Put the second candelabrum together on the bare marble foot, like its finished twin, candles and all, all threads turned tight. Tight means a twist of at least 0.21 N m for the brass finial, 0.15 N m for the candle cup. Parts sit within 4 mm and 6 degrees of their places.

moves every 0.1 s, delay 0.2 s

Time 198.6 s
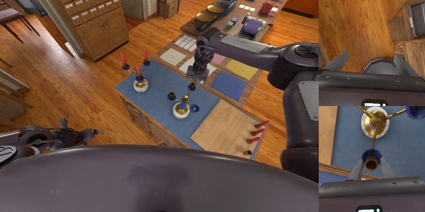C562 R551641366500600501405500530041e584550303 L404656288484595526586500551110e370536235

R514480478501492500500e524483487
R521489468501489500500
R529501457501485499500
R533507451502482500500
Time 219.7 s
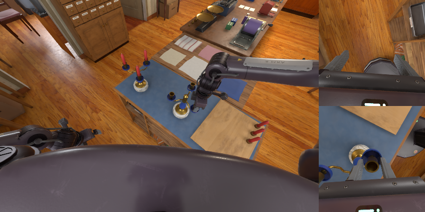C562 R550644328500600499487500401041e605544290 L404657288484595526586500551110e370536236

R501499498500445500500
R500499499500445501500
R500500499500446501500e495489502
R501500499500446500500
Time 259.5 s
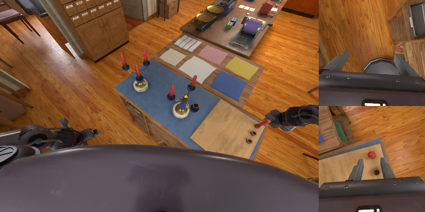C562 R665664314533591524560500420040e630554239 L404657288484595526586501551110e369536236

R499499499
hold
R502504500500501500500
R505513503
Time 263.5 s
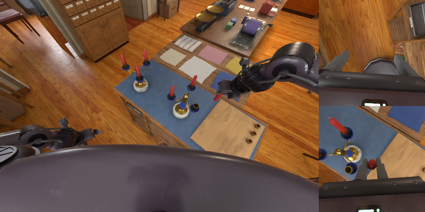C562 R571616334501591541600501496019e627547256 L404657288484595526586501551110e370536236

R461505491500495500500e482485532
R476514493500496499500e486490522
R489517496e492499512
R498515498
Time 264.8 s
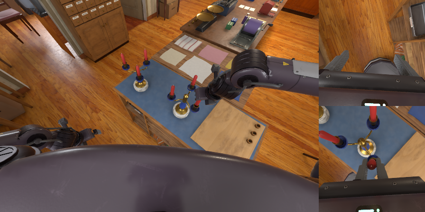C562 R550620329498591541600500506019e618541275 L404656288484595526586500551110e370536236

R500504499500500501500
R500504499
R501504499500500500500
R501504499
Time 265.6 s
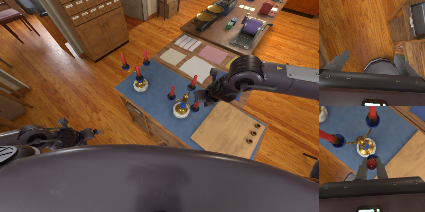C562 R550625329497591541600500506019e619543275 L404656288484595526586500551110e370536236

R501504499
R501504498
R500504498
R500504499500500500518
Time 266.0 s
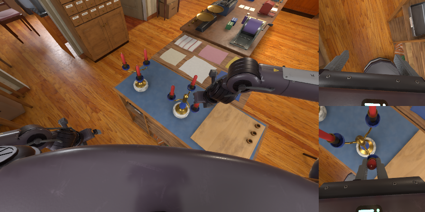C562 R550627329497591541600500506019e619544275 L404656288484595526586500551110e370536236

hold
R501500499
hold
hold
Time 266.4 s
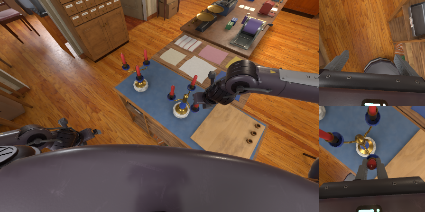C562 R550629329498591541600500506019e618545276 L404656288484595526586500551110e370536236

hold
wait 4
R502500498
hold
hold
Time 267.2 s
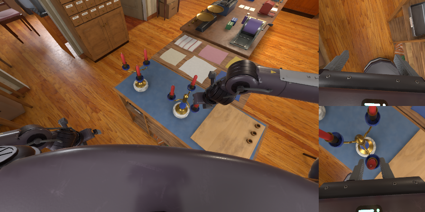C562 R550629329498591541600500506037e618545275 L404656288484595526586500551110e370536236

hold
R501490495
R501479491500500500540
R500472495501499500540
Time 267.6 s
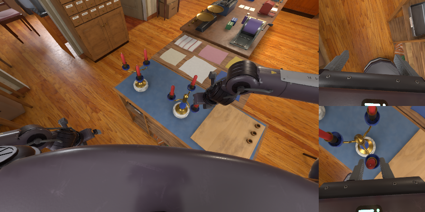C562 R550629329498591541600500506037e619545275 L404656288484595526586500551110e370536236

R498470503501498499540
R494470516501498499540
R489472528502498499540e485477517
R479480538504502501540e477476526
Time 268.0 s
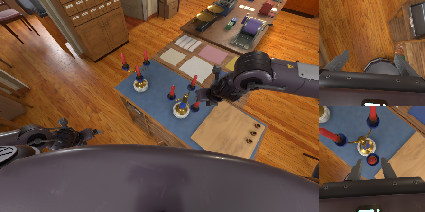C562 R550620328497591542600500507044e619541274 L404656288484595526586500551110e370536236

R471488545505506504530e471486532
R473495551505506504500e472497530
R483498556505503502500e473502526
R498496556504499500500e481505518
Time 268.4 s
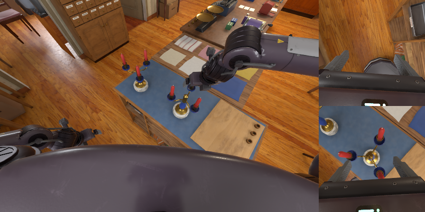C562 R541610344497589546600501505109e610534284 L404657288484595526586501551110e370536236

R511491554503494497500e488505511
R521487549502490495500e491500507
R527483543501489493500
R527480527501489494500
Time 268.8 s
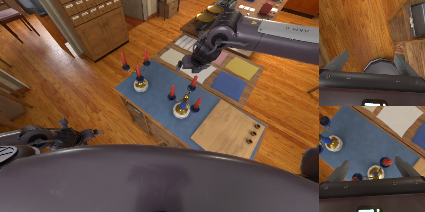C562 R539608369497586550600500506110e601535292 L405657288484595526586500551110e370536236

R524481509501491495500
R520482486500495497500
R515484465
R509486449500502501500e525491473
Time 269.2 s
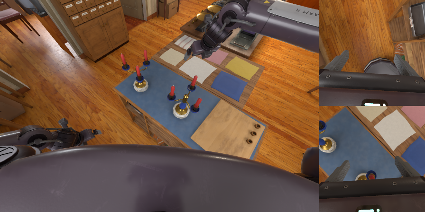C562 R549600381497586550597491522110e601531291 L404657288484595526586500551110e370536235

R504489439500504502500e525492470
R501493435500505503500e523498470
R499496435499506503500e520501473
R498499436499507504500e516496473
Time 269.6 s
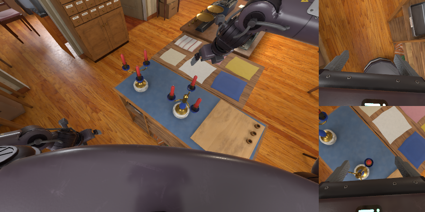C562 R553594362497586550597492521110e612528280 L404657288484595526586500551110e370536236

R497502438499507504500e514494474
R497506445499506503500e510499481
R498509455499505503500e507506488
R498510472e505508495
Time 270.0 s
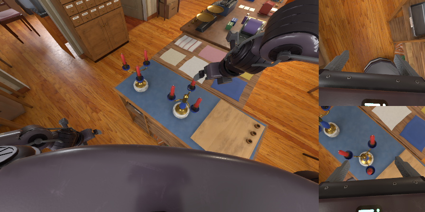C562 R552593335497586551599497512110e620527267 L404657288484595526586500551110e370536236

R498510486e502516505
R499509492499501500500e502526510
R501505496e503521506
hold
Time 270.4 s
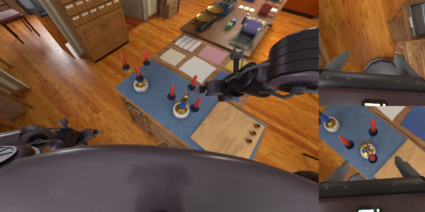C561 R551597322496586550600500507110e622532265 L404657288484595526586500551110e370536237

R501499498
hold
hold
hold
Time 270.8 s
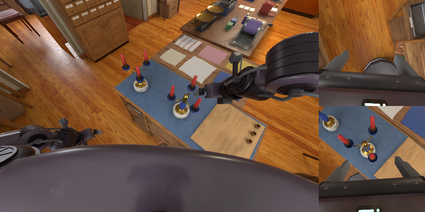C562 R551599321497587550600500506110e623537266 L404657288484595526586500551110e370536236

hold
hold
hold
hold
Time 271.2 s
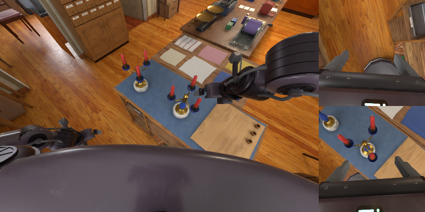C562 R551599321497587550600500506110e623537266 L404657288484595526586500551110e370536236

hold
hold
hold
hold
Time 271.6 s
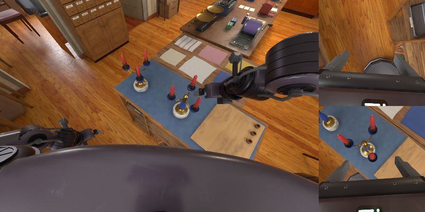C562 R551599321497587550600500506110e623537267 L404657288484595526586500551110e370536236

done
